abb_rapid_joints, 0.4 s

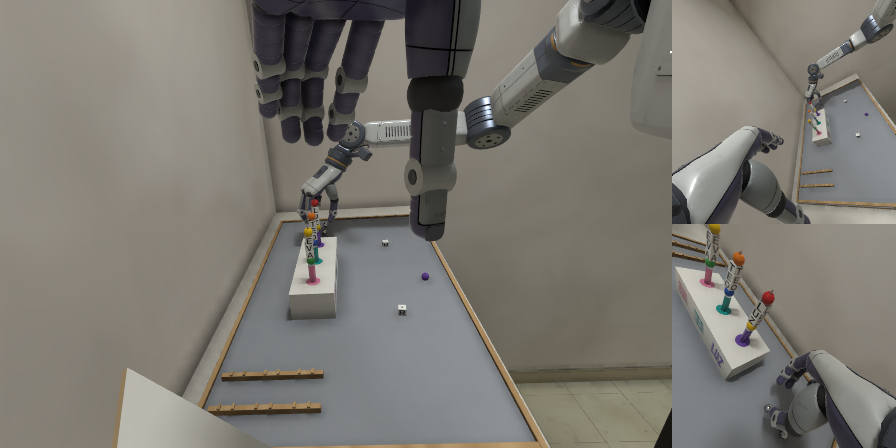R joints 16 49 -11 77 71 -58 -34, 557 -452 82, -1 1 -100, 90 43 0, 33, tips 15 24 124, 24 71 126, 6 73 125, -10 41 66, -22 39 59. L joints 42 49 -24 120 88 -75 -15, 479 151 363, 11 -23 -97, -40 88 -26, 96, tips 15 12 123, 21 -106 124, 4 -106 125, -13 -107 122, -28 -104 102. Torso joints 850. Base. Camera 493 349 408, 3 -92 -39, -100 -1 -7
T_ROB_R: MoveAbsJ [16.4,49.4,-11.0,76.9,70.6,-58.2,-34.0], vmax, fine, tool0;
T_ROB_R: g_MoveTo 33.2;
T_ROB_R: Set_thumb [15.3,23.8,124.3];
T_ROB_R: Set_index [23.6,70.8,125.6];
T_ROB_R: Set_middle [5.9,73.3,125.0];
T_ROB_R: Set_ring [-9.8,40.6,65.6];
T_ROB_R: Set_little [-21.6,39.3,59.2];
T_ROB_L: MoveAbsJ [42.3,49.1,-23.8,119.6,88.1,-75.3,-15.1], vmax, fine, tool0;
T_ROB_L: g_MoveTo 96.0;
T_ROB_L: Set_thumb [15.0,12.0,123.1];
T_ROB_L: Set_index [21.1,-105.7,124.2];
T_ROB_L: Set_middle [4.0,-106.2,125.3];
T_ROB_L: Set_ring [-12.5,-106.9,121.5];
T_ROB_L: Set_little [-28.1,-104.4,102.2];
Set_torso [850.4];
Set_base [0.0,0.0,0.0];

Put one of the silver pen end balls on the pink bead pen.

T_ROB_R: MoveAbsJ [17.6,48.5,-11.5,72.1,73.3,-58.1,-42.4], vmax, fine, tool0;
T_ROB_R: g_MoveTo 24.7;
T_ROB_R: Set_thumb [15.4,29.1,123.3];
T_ROB_R: Set_index [23.6,63.9,124.6];
T_ROB_R: Set_middle [5.9,67.0,124.1];
T_ROB_R: Set_ring [-9.8,40.5,64.8];
T_ROB_R: Set_little [-21.4,39.3,58.6];
Set_base [0.0,0.2,0.0];
